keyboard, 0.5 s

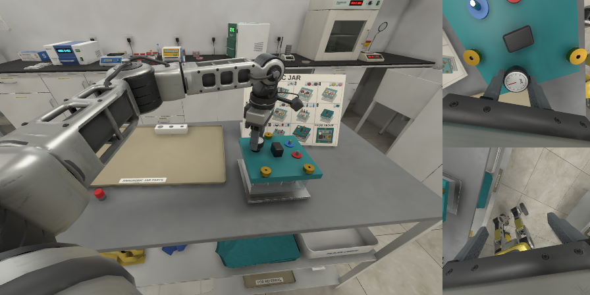R 362 95 40, 0 100 1, 68 0 -73, 110. L 111 306 419, 1 100 0, -48 1 -88, 42. Base. Camera 456, 0 62 79, 100 0 0

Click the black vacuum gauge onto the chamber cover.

L> r18 x10
